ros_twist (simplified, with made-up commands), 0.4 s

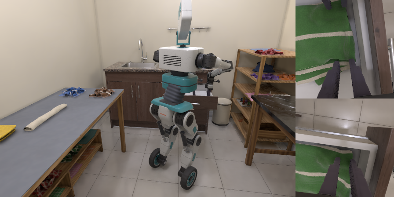R 513 -38 677, -2 3 -100, -81 -58 0, 21. L 434 74 677, 8 -11 -99, -81 -58 0, 21. Base. Camera -1154 -842 1351, 65 67 -35, 71 -70 -2

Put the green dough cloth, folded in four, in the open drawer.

right_twist: {linear: {x: 0.022, y: 0.023, z: 0.157}, angular: {x: 0.12, y: -0.15, z: 0.00}}
right_gripper: {position: 0.021}
left_twist: {linear: {x: 0.040, y: 0.070, z: 0.128}, angular: {x: 0.11, y: -0.15, z: 0.00}}
left_gripper: {position: 0.013}
cmd_vel: {linear: {x: 0.000, y: 0.000}, angular: {z: 0.000}}
